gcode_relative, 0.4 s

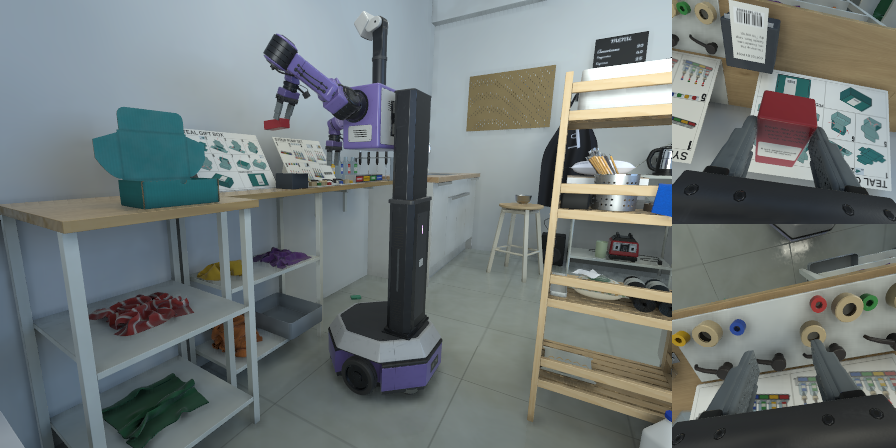R 428 -189 982, 10 -1 -99, 1 100 -1, 58. L 428 209 1184, 41 0 -91, 0 100 0, 57. Base. Camera -657 1360 975, 56 -81 -17, -82 -57 0

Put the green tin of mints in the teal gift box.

T1 G91 G1 X22.6 Y45.7 Z-19.7 A0.5 B-2.0 C1.0 S58.0
T2 G91 G1 X0.0 Y0.0 Z0.0 A0.0 B0.0 C0.0 S47.2
